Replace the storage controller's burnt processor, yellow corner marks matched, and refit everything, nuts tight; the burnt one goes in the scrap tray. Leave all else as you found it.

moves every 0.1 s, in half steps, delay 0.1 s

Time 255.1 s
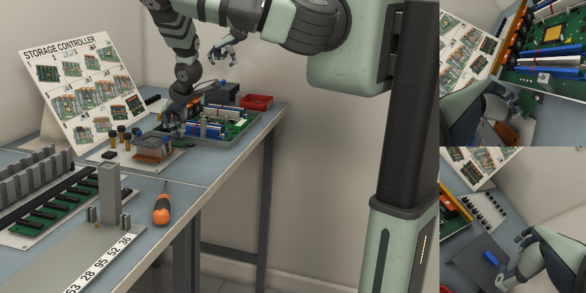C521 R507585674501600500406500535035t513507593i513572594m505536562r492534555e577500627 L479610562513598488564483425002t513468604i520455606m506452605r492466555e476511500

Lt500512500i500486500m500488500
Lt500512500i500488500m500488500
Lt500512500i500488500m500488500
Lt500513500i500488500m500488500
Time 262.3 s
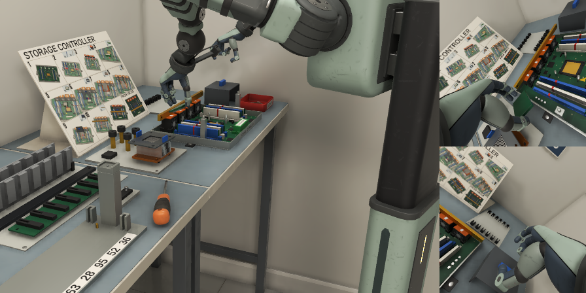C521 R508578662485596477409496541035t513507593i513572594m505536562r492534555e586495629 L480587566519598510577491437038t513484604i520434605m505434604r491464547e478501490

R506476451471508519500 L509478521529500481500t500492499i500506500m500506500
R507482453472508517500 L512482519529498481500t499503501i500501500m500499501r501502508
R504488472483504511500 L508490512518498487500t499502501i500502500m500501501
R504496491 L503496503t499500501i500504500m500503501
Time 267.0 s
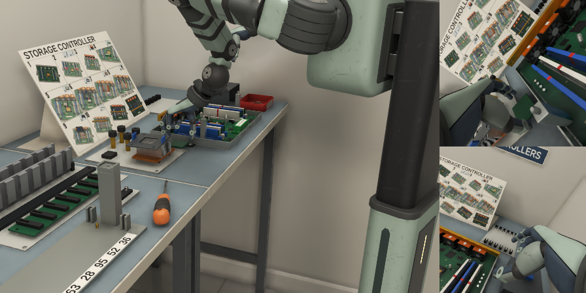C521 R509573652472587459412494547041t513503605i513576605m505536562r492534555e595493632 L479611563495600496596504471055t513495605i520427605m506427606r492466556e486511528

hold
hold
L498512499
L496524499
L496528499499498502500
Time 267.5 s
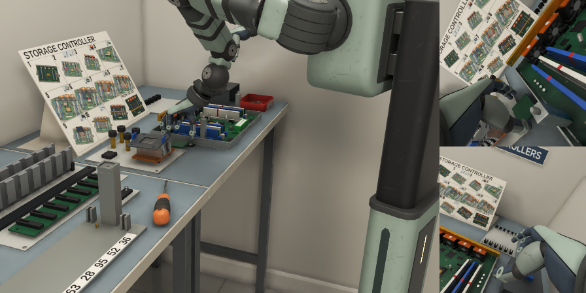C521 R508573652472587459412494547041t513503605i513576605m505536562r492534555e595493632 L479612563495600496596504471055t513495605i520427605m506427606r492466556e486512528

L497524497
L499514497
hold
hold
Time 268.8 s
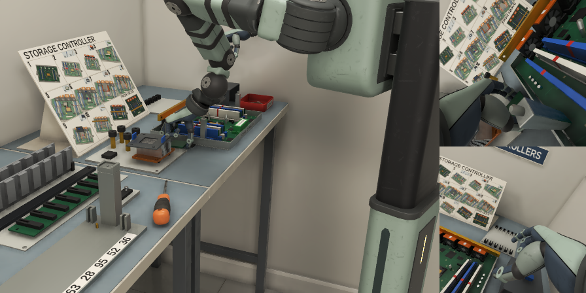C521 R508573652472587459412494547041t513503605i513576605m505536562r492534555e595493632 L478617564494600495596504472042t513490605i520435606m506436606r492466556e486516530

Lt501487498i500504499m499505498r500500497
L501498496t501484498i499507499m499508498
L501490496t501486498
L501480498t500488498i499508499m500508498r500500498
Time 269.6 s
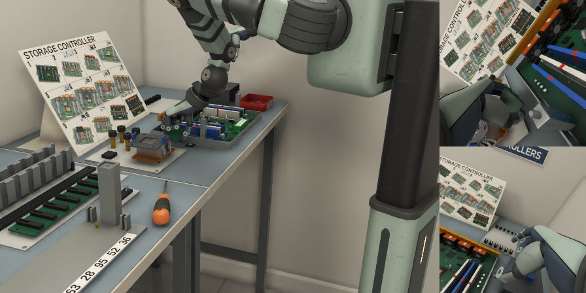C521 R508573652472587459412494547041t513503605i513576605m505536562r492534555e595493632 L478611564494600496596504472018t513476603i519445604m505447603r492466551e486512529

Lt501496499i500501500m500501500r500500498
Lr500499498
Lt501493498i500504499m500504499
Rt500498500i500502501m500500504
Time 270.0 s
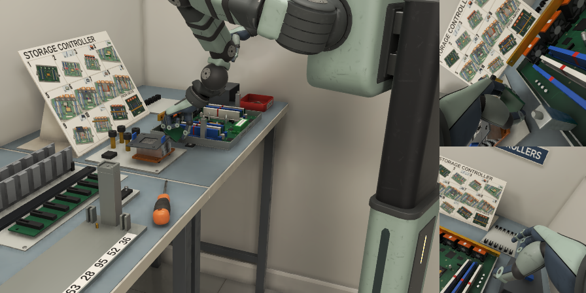C521 R508573652472587459412494547041t513503605i513576605m505536562r492534555e595493632 L478611564494600495596504472018t513476603i519444605m505447604r492466549e486512529

Rt500494500i502506501m499502517 Lt500494499m500503500r500499499
Rt500490499i505507500m499519535 Lt500494499
Rt500489499i505507499m500547538 Lt501493499i500503500
Rt500492499i505507499m501546527 Li500503500m500502500
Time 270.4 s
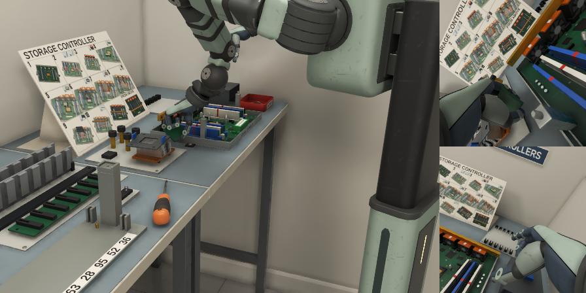C521 R508573652472587459412494547054t513496604i516583606m504543588r492534555e595493632 L478611563494600495596504472012t513473603i519447604m505450604r492464548e486512529

Rt500495499i503504499m501533509 Li500504500
Ri502503500m501516500 Lm500503499r499499499
Ri501502500m500509499 Lt500497499m500503499
Ri500501500 Lt500496499m500504499
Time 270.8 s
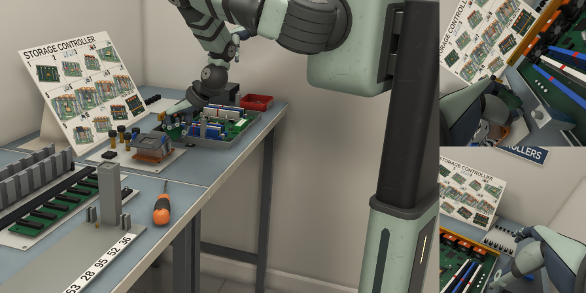C521 R508573652472587459412494547081t513490603i520589604m505585605r492534555e595493632 L478611564494600495596504472008t514471603i519450604m505451604r491464547e486512529

Lt500495499i500501500
Li500502500
hold
L503492497502504501500t500498500i500501500m500501500
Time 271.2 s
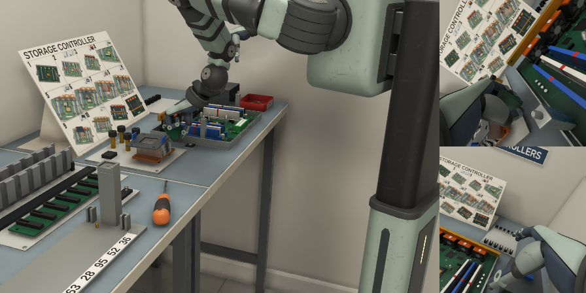C521 R508573652472587459412494547081t513489603i520589604m505590605r492534555e595493632 L478611564494600495596504472007t513471603i520451605m505451604r491463546e486512529

L506484496502508501500t500500499i500499500
L508482495502518501500i500499500
L512488492502528501500t500499500
L512494490502532501500t500499500e478494456
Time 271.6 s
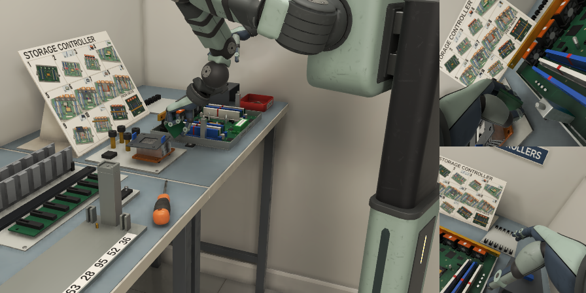C521 R508573652472587459412494547081t513489603i520589604m505590605r492534555e595493632 L479609563494600497593505462009t513472603i520451605m505451605r491463546e485509526

L514496492503534499500
L514496492503536499500t501498499
L514496490502536501500
L516496491502536501500t501497499i500501499m500501499
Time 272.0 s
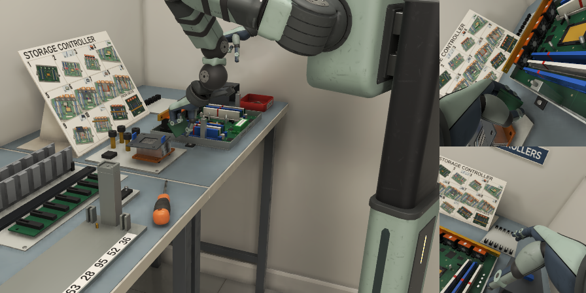C521 R508573652472587459412494547081t513489603i520589604m505590605r492534555e595493632 L482608562494600500580505440009t513472603i520450605m505451605r491463546e481508516

L516494491503536499500
L514494492504536500500
L514496492504536501500
L514494492502538501500
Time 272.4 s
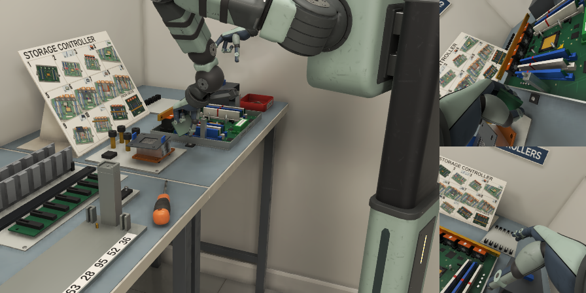C521 R508573652472587459412494547081t513489603i520589604m505590605r492534555e595493632 L485608560494600503561506421008t514472603i520451604m505451604r491463546e477507502

L515494493502538501500t500497500i499500501
L515496493504536501500
L515496493504536501500
L515496493504536500500i500501500e498516459
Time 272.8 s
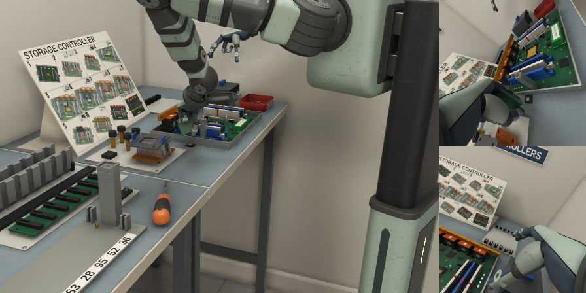C521 R508573651472587459412494547081t513489603i520589604m505590605r492534555e595493632 L488607559495600507537508407008t513472603i519451605m505451604r491463546e475509490

L514498492506536500500t501497499
L514500490508534501500m499502499
L516500491512534502500
L516500491514534503500m499503499
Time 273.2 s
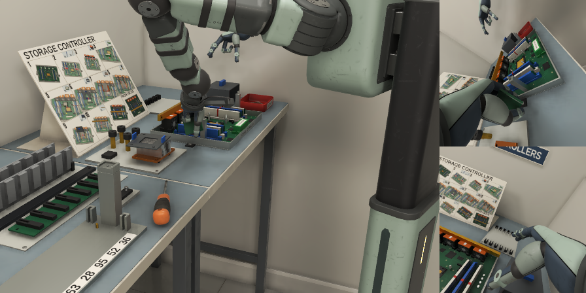C521 R508573651472587459412494547081t513489603i520589604m505590605r492534555e595493632 L491607558498599513511513401008t514471603i519451605m505451605r491463546e475512481

L514502490516532502500
L514502490519530501500t501496498
L515504489521526501500
L512506490523524500500i501501499m500503498
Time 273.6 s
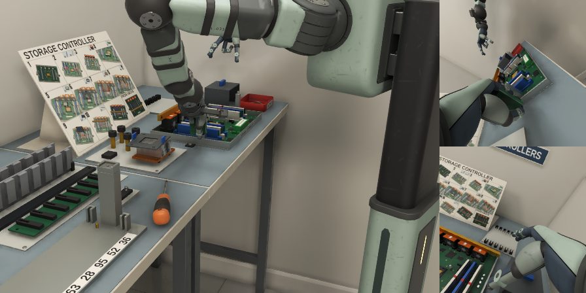C521 R508573651472587459412494547081t513489603i520589604m505590605r492534555e595493632 L494607556501597526488526404008t514471603i519451605m504451605r491463546e476517474

L512508490526522499500
L512510492528518500500m501503498
L510510491530516500500
L510512491530514499500m501502499
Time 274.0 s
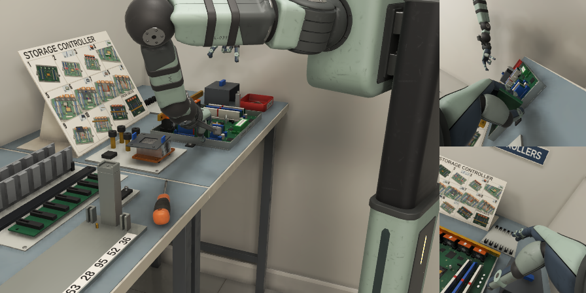C521 R508573651472587459412494547081t513489603i520589604m505590605r492534555e595493632 L497609555507590544474544414007t514471603i520451604m505452604r491463546e476524470

L509512493531512497500t500496499i499500500
L508512495531510497500
L507512494529508496500
L507510494522504498500
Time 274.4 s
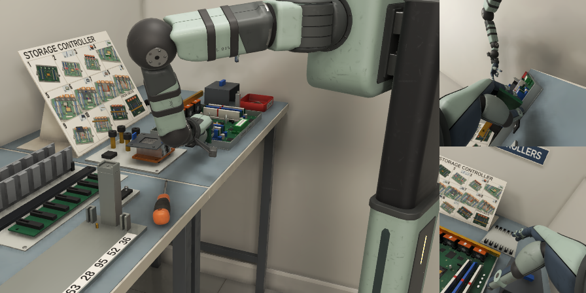C521 R508573651472587459412494547081t513489603i520589604m505590605r492534555e595493632 L498612554513577563468563429007t514471603i519451604m506452604r491463546e476534470

L506504496515502499500t500496500m499502500
L503500497509502499500
L503500499i500500501
hold
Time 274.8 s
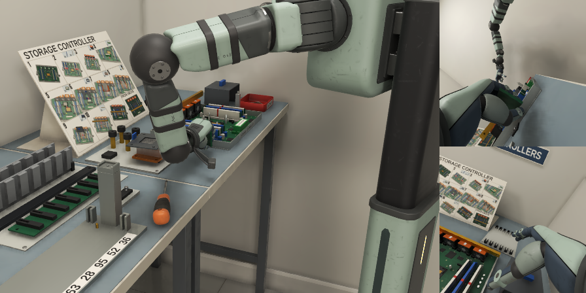C521 R508573651472587459412494547081t513489603i520589604m505590605r492534555e595493632 L499613554515570570467570437007t513471603i519451604m505451605r491463546e477541471

Lm500503499
Lt501497499
L503502499
L503506499t501497498i500501499
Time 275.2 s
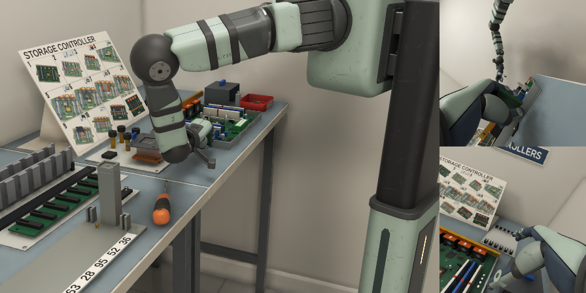C521 R508573651472587459412494547081t513489603i520589604m505590605r492534555e595493632 L499613554515570570467570437007t513471604i519450605m505451605r491463546e477541471

L503510499m500504498
L503510499
L502508501r500500501
hold
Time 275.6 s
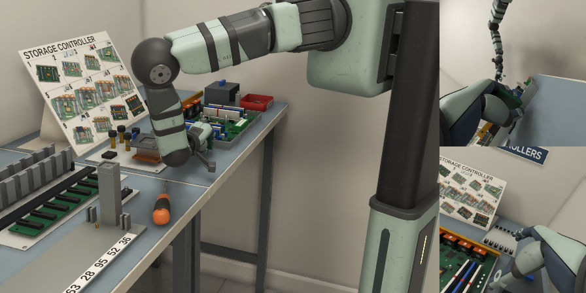C521 R508573651472587459412494547081t513489603i520589604m505590605r492534555e595493632 L499615554515570570467570437007t514471603i519451604m505452604r491463546e478543472

L503500499
Lm499502499
hold
hold
L501500498495496496500
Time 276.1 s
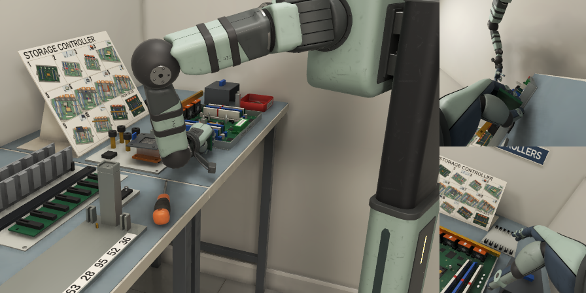C521 R508573651472587459412494547081t513489603i520589604m505590605r492534555e595493632 L499616554515570570467570437007t514471603i519451604m505452604r491464547e478544472

L503500499491494490500
L504500500488494487500r500500499
L504498500486492486500
L503498497485490484500
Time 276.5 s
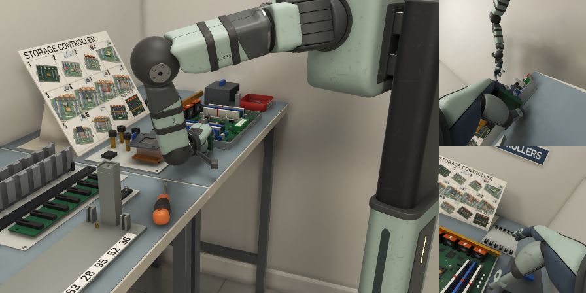C521 R508573651472587459412494547081t513489603i520589604m505590605r492534555e595493632 L500616554518574565475567430007t514471603i519451604m505452604r491464547e477543472

L503498497484490481500t501496500
L504498500482490478500r500499500e501492492
L504500500481490478500m501502499
L504500500481488476500
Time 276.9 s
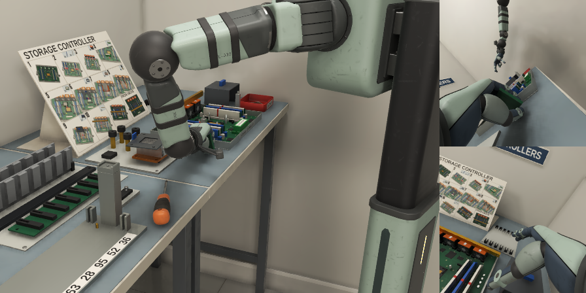C521 R508573651472587459412494547081t513489603i520589604m505590605r492534555e595493632 L500616553525579557491560421007t514471603i519451604m505452604r491463546e477540470

L504498500481488476500r500500501
L504496500482488474500m500503498
L506496500483488472500
L506494500483488472500
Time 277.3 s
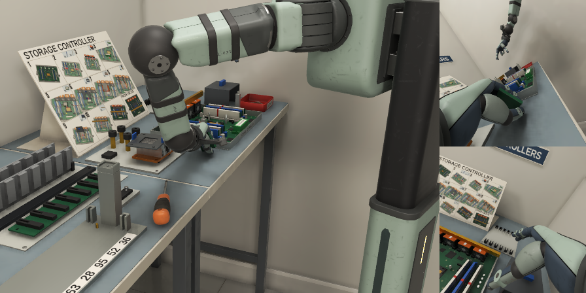C521 R508573651472587459412494547081t513489603i520589604m505590605r492534555e595493632 L501616553536580548510548413007t514471603i519451604m506451604r491463546e477537469

L504494500485488471500t500497499
L504494500485488471500i500500501
L504494500485488471500m499503499
L504494501488490470500t500497498
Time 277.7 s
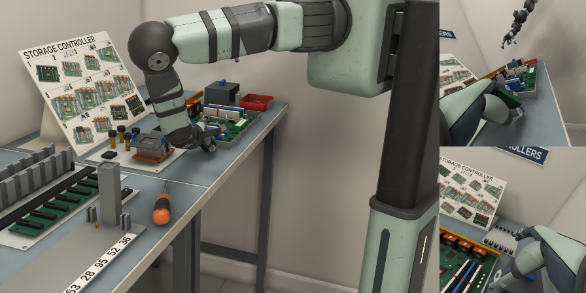C521 R508573651472587459412494547081t513489603i520589604m505590605r492534555e595493632 L503615553549576543527533410007t514471603i520450605m506451604r491463547e477535468

L502496501490490471500
L503498499489490472500t501497498i500501499
L503496499491490473500
L504496501493492474500
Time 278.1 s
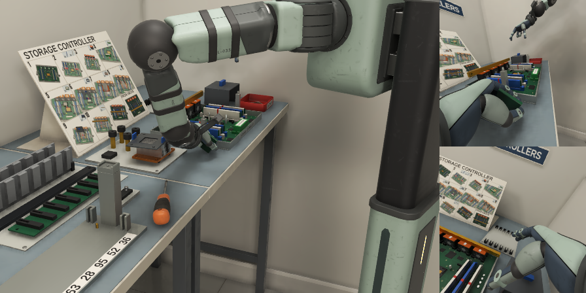C521 R508573651472587459412494547081t513489603i520589604m505590605r492534555e595493632 L503614553562567541540518410007t513471602i520451605m505452604r491463547e477535468

L504498501494492476500
L504498501494492476500
L503498499495492479500t501497500r500501500
L503500499496494482500i499501500
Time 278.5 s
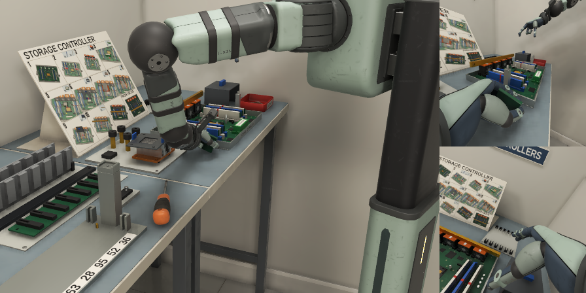C521 R508573651472587459412494547081t513489603i520589604m505590605r492534555e595493632 L504614554571557542548505413007t513471602i520451604m505452604r491463547e477536468

L503500499497496484500
L502498501499498491500
Li500501499
Lm500502499r500499500
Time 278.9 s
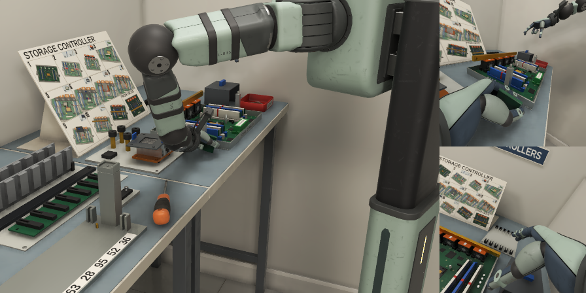C521 R508573651472587459412494547081t513489603i520589604m505590605r492534555e595493632 L504614554575550543551499414007t513471603i519451605m505452604r491464546e477537469

hold
hold
L501500498498500493500t501497499
L498502499496502483500
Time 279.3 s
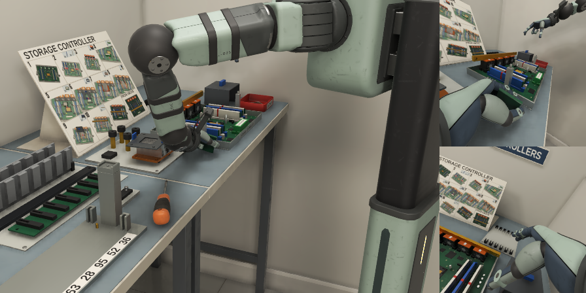C521 R508573651472587459412494547081t513489603i520589604m505590605r492534555e595493632 L504614554575550543551498414007t514471603i519452604m505452604r491463546e477537469

L498504499496504482500i500500501
L500502500496504483500
L500500500496502488500t501497499
L500500500498500493500
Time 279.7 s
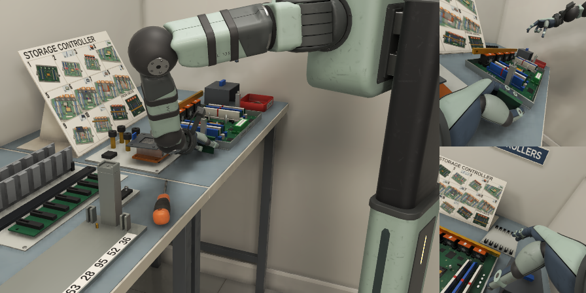C521 R508573651472587459412494547081t513489603i520589604m505590605r492534555e595493632 L504614554582541540548489413007t514471603i519451605m505452604r491463546e477538471

hold
hold
L501500496t501499500i501499500m500500499
L500498494t501503500i501495500m500496500
L499498491t500510500i501488499m500488500r500502503
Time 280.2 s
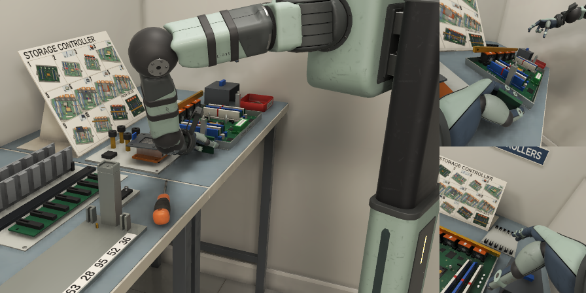C521 R508573651472587459412494547081t513489603i520589604m505590605r492534555e595493632 L503614554583540540548488413007t514471603i519451605m505451604r491463546e477538471

L501496492t499515501i501484500m500484501r500504505
L500496494t498512501i500490500m500488501r500502506
Lt499507501r501502504
L501498498t499502501i499500501r500500504
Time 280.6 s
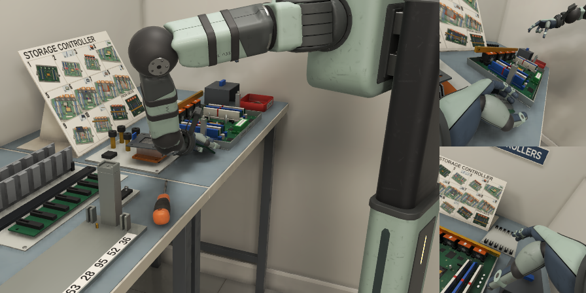C521 R508573651472587459412494547081t513489603i520589604m505590605r492534555e595493632 L503614552583540540548488413034t513483604i521436605m505437605r491466551e477538470

hold
Lr500500503
Lm500501500r500499503
L501498498t500501500i500499500m500499500e502504494
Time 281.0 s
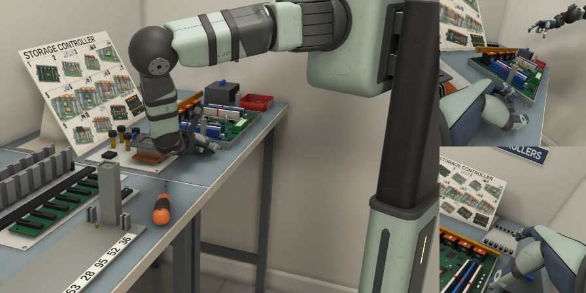C521 R508573651472587459412494547081t513489603i520589604m505590605r492534555e595493632 L503614552583540540548488413037t513485605i520436606m505436605r491467555e477538469

L498494493t500505500i500495500m500495501
L497492486
L494488481m500496500
L492488480r500500499
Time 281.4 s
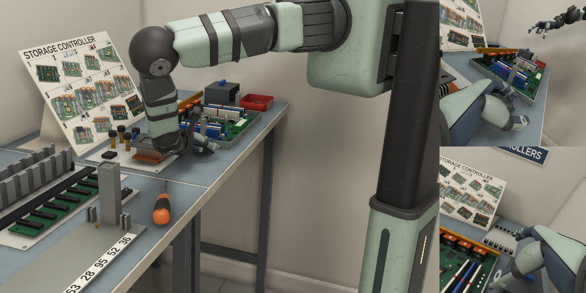C521 R508573651472587459412494547081t513489603i520589604m505590605r492534555e595493632 L502613551583540540548488413043t513488605i520433606m505432606r491466557e478537467

L492488480
L492488480
L491486479499500502500m500501500
L492482480496500505500
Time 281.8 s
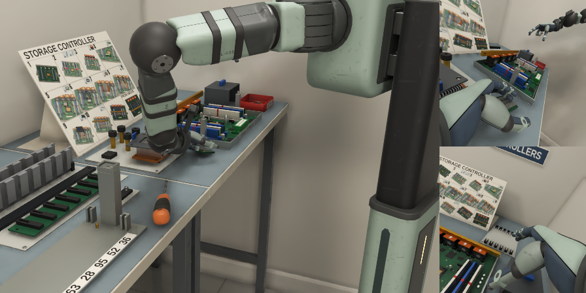C521 R508572651472587459412494547081t513489603i520589604m505590605r492534555e595493632 L500610546583540540548488413046t512490605i520431606m505431605r491466556e479535463

L497476484491496512500
L502474490487494517500
L504472495486494520500
L505474498485494524500
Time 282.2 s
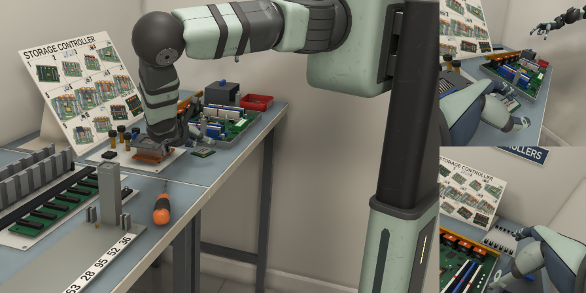C521 R508573651472587459412494547081t513489603i520589604m505590605r492534555e595493632 L499606543578548540551487415046t513490605i520431606m505432605r491466556e482529456

L506478502482492525500
L504480506479492526500
L504484508479492528500
L503488510481492529500
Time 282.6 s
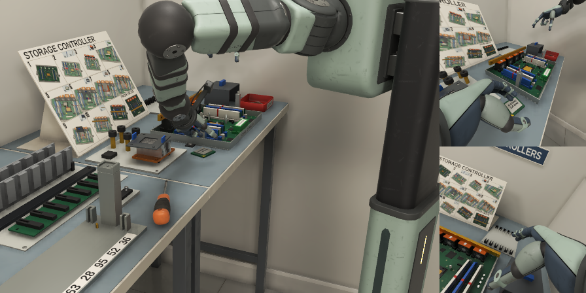C521 R508572651472587459412494547081t513489603i520589604m505590605r492534555e595493632 L499602543565567536558486420046t513490605i520431606m505432605r491466556e485525450

L501492513481492529500
L501494513479492528500
L501496513479490528500
L501498515481490529500
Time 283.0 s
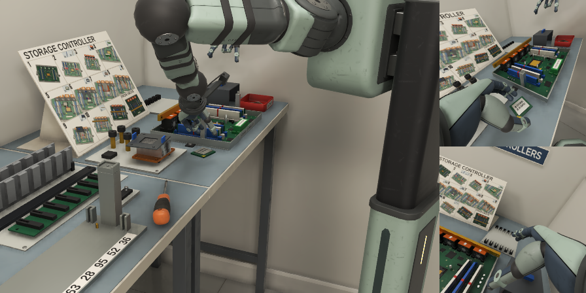C521 R508572651472587459412494547081t513489603i520589604m505590605r492534555e595493632 L498601546547584527566488426046t513490605i520431606m505432605r491466556e482519455

L503498516481492529500e472458596
L505500515479492526500e478452616
L503500514479492526500e490444641
L503500514481492529500e508438667
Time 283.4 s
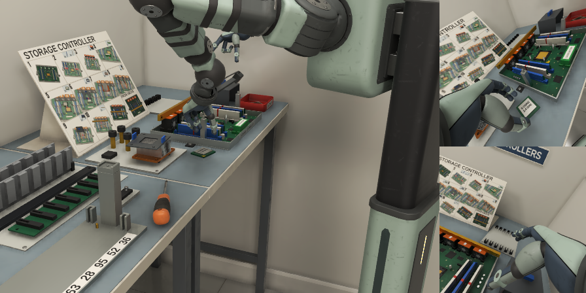C521 R508573651472587459412494547081t513489603i520589604m505590605r492534555e595493632 L498601549526595516573492432046t513490605i520431606m505432605r491466556e477510475

L503500514482492525500e532442676
L503500514483492522500e547458659
L503498510487494517500
L503498503493496512500
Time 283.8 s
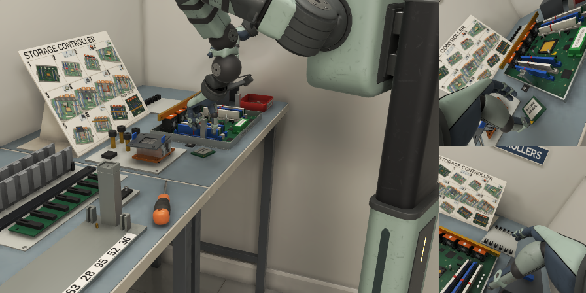C521 R508573652472587459412494547081t513489603i520589604m505590605r492534555e595493632 L497601552506600503578498437046t513490605i520431606m505432605r491466556e482498510

hold
L500500496499498502500
hold
L501500498
